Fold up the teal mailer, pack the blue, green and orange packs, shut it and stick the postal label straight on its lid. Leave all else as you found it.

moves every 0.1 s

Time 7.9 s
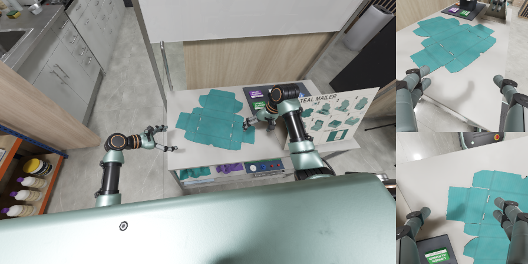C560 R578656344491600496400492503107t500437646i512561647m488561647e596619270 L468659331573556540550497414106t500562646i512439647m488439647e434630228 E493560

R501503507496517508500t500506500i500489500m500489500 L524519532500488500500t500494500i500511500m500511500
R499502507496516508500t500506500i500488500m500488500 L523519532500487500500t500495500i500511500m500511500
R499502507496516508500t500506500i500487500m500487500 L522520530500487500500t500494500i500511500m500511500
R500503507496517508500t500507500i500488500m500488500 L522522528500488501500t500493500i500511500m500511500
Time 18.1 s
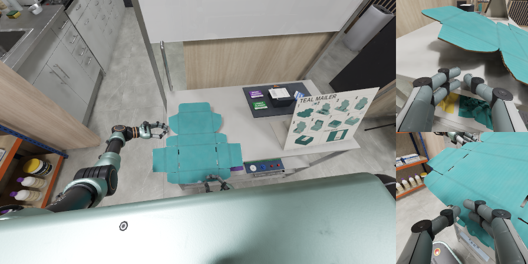C560 R516689286428540556562500579007t500489645i512510646m488517647e566612194 L457682356585540535536505407004t500511645i512490646m488490646e426617271 E493560

Rm500495500 L524502502
Rm500495500 L527500500
Rm500495500 L523499501
Rt500505498i500496499m500497499 L512499500
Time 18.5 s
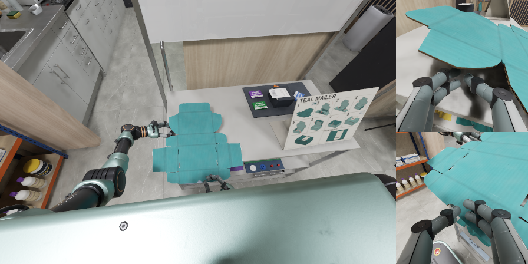C560 R516690286428540556561500579004t500489645i512510646m488512646e566612195 L467682358585540535536505407004t500511645i512490646m488490646e432619270 E493560

Rt500499500i500500501m500498500
Ri500501500
Rt500498501m500499501
Rt500499501i500501500
hold
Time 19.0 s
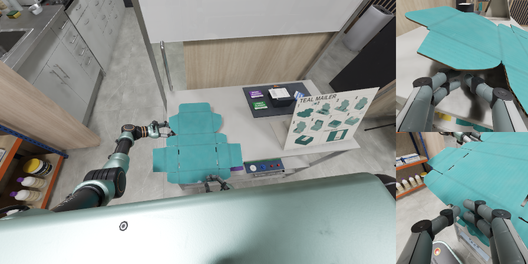C560 R516690286428540556561500579004t500489645i512510646m488510647e566612195 L467682357585540535536505407004t500511645i512490646m488490646e432619270 E493560

R501500499
hold
hold
R500491499
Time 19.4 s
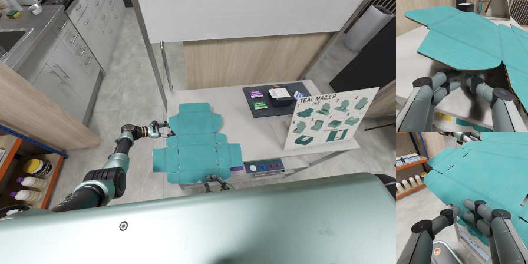C560 R516689286428540556561500579004t500489646i512510647m488509647e566613195 L467682357585540535536505407004t500511645i512490646m488490646e432619270 E493560

R500483500
R498481505501499499500m500501500
R495483513503498499500
R491488524506496499500
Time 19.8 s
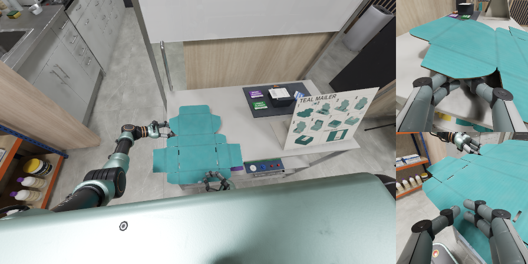C560 R515683289428540556560498580004t500489646i512510647m488510647e565611193 L467682357585540535536505407004t500511645i512490646m488490646e432619270 E493560

R488492534509494498500
R487494537510494498500 L501500500
R488495536509494498500
R492505527
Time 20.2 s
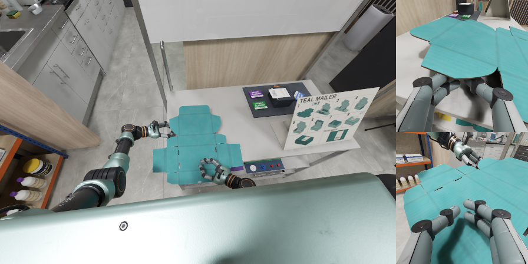C560 R509680306423534554552484584004t500489646i512510647m488510647e563619204 L467683357585540535536505407004t500511645i512490646m488490646e432619270 E493560

R497514516502499500500
R500515507
R501512501
hold
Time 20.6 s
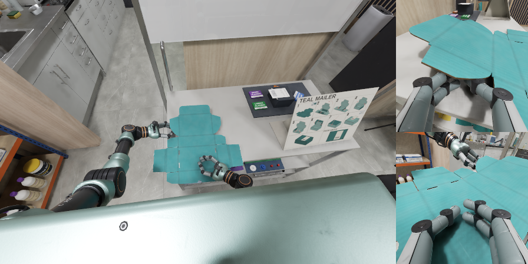C560 R509684310423532555552483584003t500489646i512510647m488507645e563623211 L467683357585541535536505407004t500511645i512490646m488490646e432619270 E493560

R501509498m500504502
hold
Rm500504503
Rm500505504
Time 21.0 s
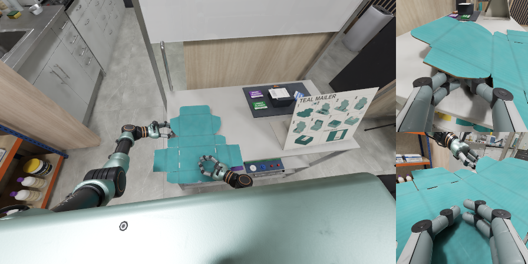C560 R509684310423532555552483584003t500489646i512510647m488507645e563623212 L467683358585540535536505407004t500512645i512490646m488490646e432619271 E493560

Lt500499500
Rm500506504
Rm500507504
L500499501500501500500
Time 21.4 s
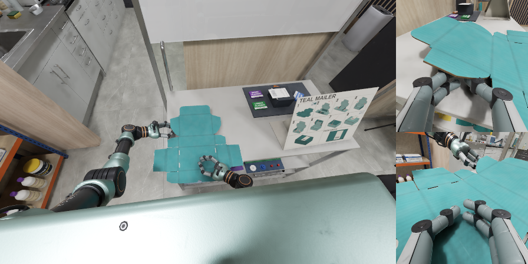C560 R509684310423532555552483584003t500489646i512510647m488508646e563623212 L467683358585540535536505407004t500511646i512490646m488490646e432619271 E493560

L502495499503506501500t500499500
Rm500508504 L504491496506512503500
L505489494508515504500
L505488494509516504500
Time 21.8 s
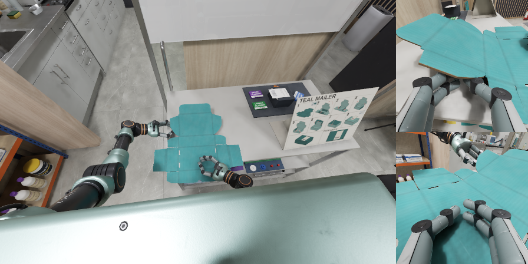C560 R509684310423532555552483584003t500489646i512510647m488508646e563623211 L468680356588541526522514403003t500510645i512489647m488490646e432617273 E493560

Rm500509504 L506488492508517503500
L508489490506518503500t500501501
Rm500509504 L509490489503518503500t500502501i500502500
Rm500510504 L510491487501519504500
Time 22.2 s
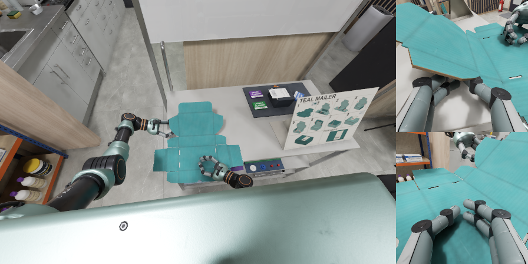C560 R509684310423532555552483584004t500489646i512510647m488509646e563623211 L471675352590543507496524403002t500509645i512489647m488490646e433614279 E493560

L511494484498518505500
L511497480493516506500t500503500
Rm500511504 L511499481489512509500
L510501485487508511500t500505501
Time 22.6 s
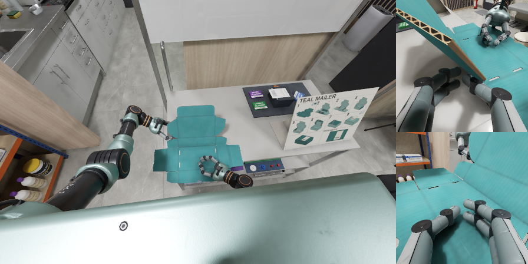C560 R509684309423532555552483584004t500489646i512510647m488509646e563623211 L474673344583552481471512405001t500509644i512491647m488490646e436611283 E493560

L509502487486505512500
Rm500511504 L508502488485502513500t500505502i500499500
L508502490484499512500t500505502
L508502491484496510500
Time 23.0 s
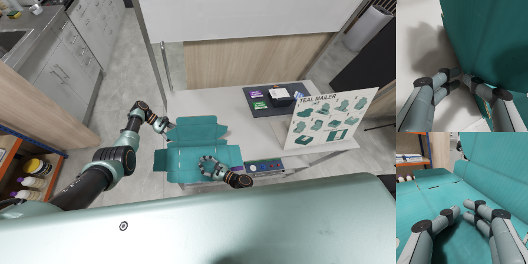C560 R509684309423532555552483584004t500489646i512510647m488509646e563623211 L477674339573560467469486406003t500510645i512490647m488490646e441610285 E493560

Rm500511504 L507501492484494510500t500505502
Rm500512504 L506500492484493510500
L506501491484491507500t500504502
L506503489485490503500
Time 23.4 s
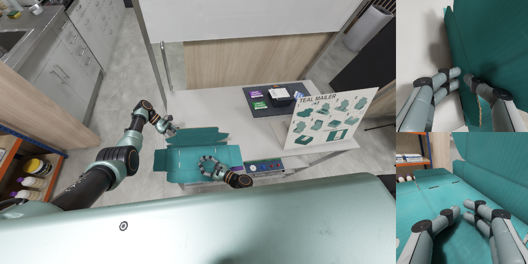C560 R509684309423532555552483584004t500489646i512510647m488509646e563623211 L479674336571560462482463409004t500511646i512490647m488490646e443610285 E493560

L506505487486488500500
Rm500512504 L506505485489486497500
L508506483494484496500
Rm500513505 L510506481500483497500t500503501
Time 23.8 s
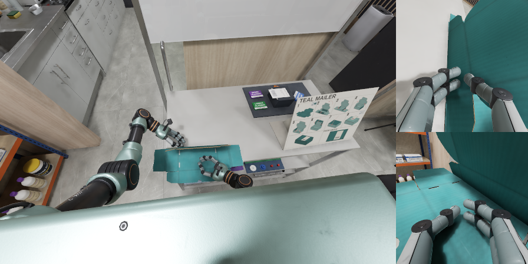C560 R509684309423532555552483584004t500489646i512510647m488509646e563623211 L482675330580553471499453412004t500512646i512490647m488490646e443617276 E493560

L510506481502483498500
L508506483501486498500
L505505489500490498500
Lt500501500
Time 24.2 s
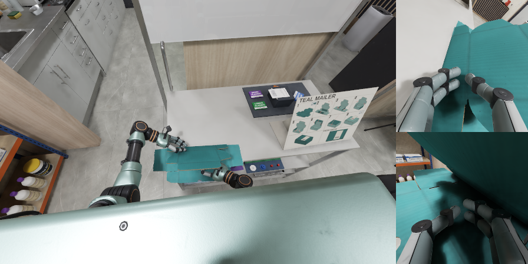C560 R509684310423532555552483584005t500489646i512510647m488510647e563623212 L485676326585551487513455412008t500514647i512490647m488489647e444626259 E493560

L499502504498504501500t500498499
L495499512497512502500t500497499
L492497517497516502500m500501500
L491497519497516502500
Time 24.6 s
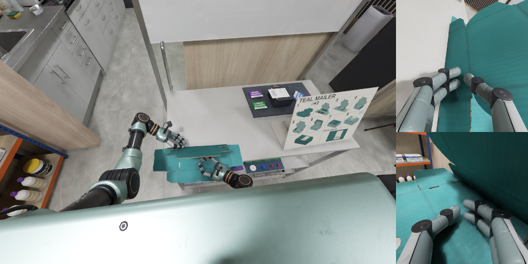C560 R509684310423532555552483584004t500489646i512510647m488510647e563623212 L482675330580552471499452412004t500511645i512490647m488490647e443620271 E493560

L492497516499514503500
L493496514505513504500
L495497512511511503500
L496499511513507501500
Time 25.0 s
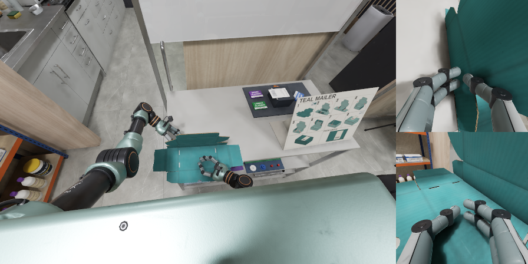C560 R509684309423532555552483584004t500489646i512510647m488510647e563623211 L479674335572558462485461409003t500510645i512490647m488490647e443611284 E493560

L496502512513501498500
L495505512512495494500
L495506511511491492500t500501500
L493507510511490491500
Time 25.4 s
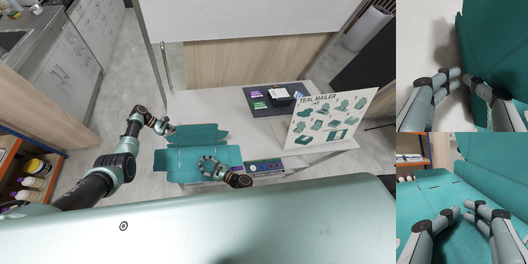C560 R509684309423532555552483584004t500489646i512510647m488510647e563623212 L477676341579557479489478403004t500511645i512490647m488490647e440613281 E493560

L488505509509491492500
L477501507505493496500
L468498504502495500500
L464497503500496501500
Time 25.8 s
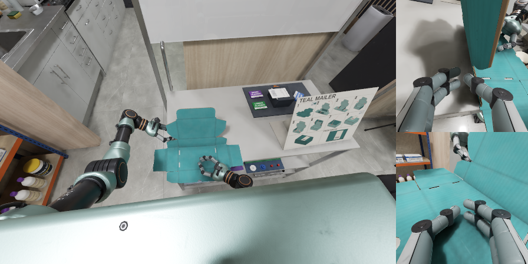C560 R509684309423532555552483584004t500489646i512510647m488510647e563623212 L468676343583555489497486401004t500511645i512490647m488490647e434615277 E493560

L463496503500496501500
L464496503500496501500
L471497502500497501500
L486499502500498500500
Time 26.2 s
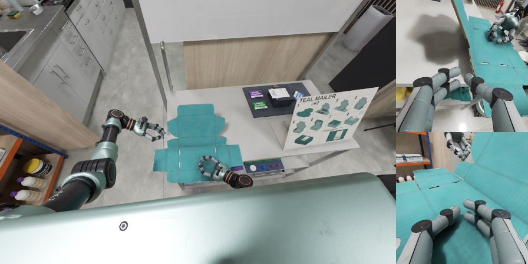C560 R509684310423532555552483584004t500489646i512510647m488510647e563623212 L454675344583556494502486401004t500511645i512490647m488490647e425614276 E493560

L497500501
L501500501
hold
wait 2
L501501502
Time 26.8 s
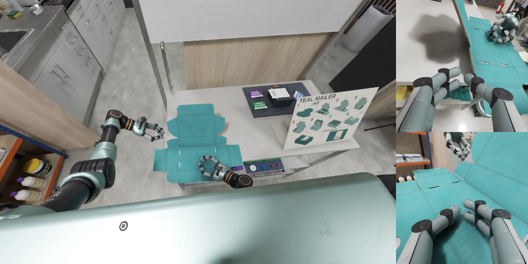C560 R509684309423532555552483584004t500489646i512510647m488510647e563623212 L453674344583556495503486401004t500511645i512490647m488490647e425614276 E493560

hold
L501501502
hold
hold
